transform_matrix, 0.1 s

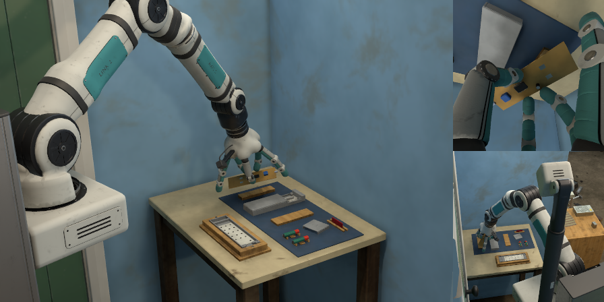R 731 131 86, 36 7 -93, 63 72 29, 34, tips 0 -25 145, 93 -31 144, 14 20 146, -14 20 146, -89 -29 145. Camera -486 -1097 828, 63 69 -36, 72 -69 -4
matrix: -0.690 0.629 0.359 0.731 0.691 0.720 0.066 0.131 -0.217 0.293 -0.931 0.086; gripper: 0.034; thumb: 0.000 -0.025 0.145; index: 0.093 -0.031 0.144; middle: 0.014 0.020 0.146; ring: -0.014 0.020 0.146; little: -0.089 -0.029 0.145

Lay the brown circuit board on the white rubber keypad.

matrix: -0.510 0.781 0.360 0.690 0.848 0.528 0.056 0.104 -0.146 0.334 -0.931 0.089; gripper: 0.019; thumb: 0.000 -0.020 0.143; middle: 0.012 0.016 0.144; ring: -0.012 0.016 0.144
